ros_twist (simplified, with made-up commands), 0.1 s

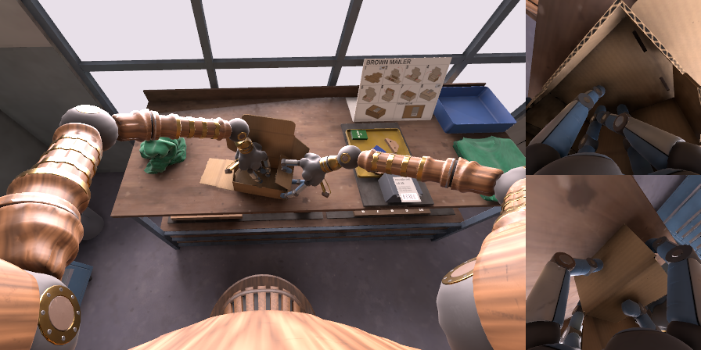R 599 -125 63, 17 68 -72, 17 70 70, 52, tips 0 -39 177, 86 0 182, 0 33 132, -87 -1 181. L 643 -2 30, -4 -25 -97, 11 96 -25, 0, tips 0 -28 160, 31 -5 189, -1 -37 191, -29 -4 189. Base. Head -2 59. Camera 101 -4 907, 52 -1 -85, -3 -100 0

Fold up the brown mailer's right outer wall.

right_twist: {linear: {x: 0.000, y: 0.000, z: 0.000}, angular: {x: 0.00, y: 0.00, z: 0.00}}
right_gripper: {position: 0.034}
right_thumb: {thumb_x: 0.000, thumb_y: 0.037, thumb_z: 0.008}
right_index: {index_x: 0.000, index_y: 0.000, index_z: 0.000}
right_middle: {middle_x: 0.000, middle_y: 0.000, middle_z: 0.000}
right_ring: {ring_x: 0.000, ring_y: 0.000, ring_z: 0.000}
left_twist: {linear: {x: 0.000, y: 0.000, z: 0.000}, angular: {x: 0.00, y: 0.00, z: 0.00}}
left_gripper: {position: 0.000}
left_thumb: {thumb_x: 0.000, thumb_y: 0.000, thumb_z: 0.000}
left_index: {index_x: 0.000, index_y: 0.000, index_z: 0.000}
left_middle: {middle_x: 0.000, middle_y: 0.000, middle_z: 0.000}
left_ring: {ring_x: 0.000, ring_y: 0.000, ring_z: 0.000}
cmd_vel: {linear: {x: 0.000, y: 0.000}, angular: {z: 0.00}}
head: {pan: 0.00, tilt: 0.00}
